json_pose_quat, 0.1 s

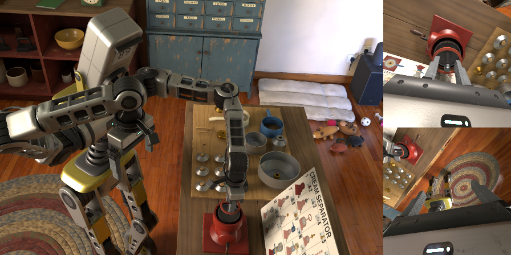R 354 -192 1330, 0 0 -100, 0 -100 0, 110. L 510 102 965, 0 0 -100, -65 76 0, 37. Base. Camera 840 -676 2036, -41 63 -66, 82 57 4
{"right": {"position": [0.354, -0.192, 1.330], "rotation": [0.000, -1.000, 0.000, 0.000], "gripper": 0.110}, "left": {"position": [0.510, 0.102, 0.965], "rotation": [0.002, 0.349, -0.937, 0.000], "gripper": 0.037}, "base": [0.000, 0.000, 0.000]}

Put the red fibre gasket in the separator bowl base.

{"left": {"position": [0.509, 0.102, 0.938], "rotation": [0.001, 0.349, -0.937, 0.001], "gripper": 0.041}}
